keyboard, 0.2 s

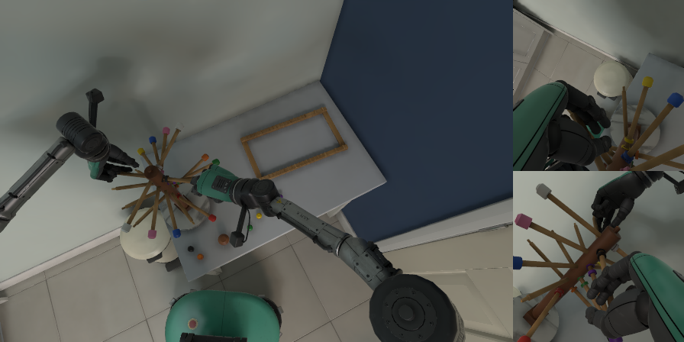R -140 752 212, -32 94 15, -86 -35 37, 8, tips 15 36 124, 24 58 125, 7 58 125, -10 40 66, -21 39 59. L -337 733 282, 49 87 2, 87 -49 1, 8, tips 15 -36 125, 24 -58 126, 7 -58 125, -10 -40 66, -21 -39 60. Base. Camera 1079, -1 94 34, 100 1 0

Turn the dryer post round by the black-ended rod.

R> d3 r1 w16 q7 z2 L> a2 s9 q7 middle 0 0 -1
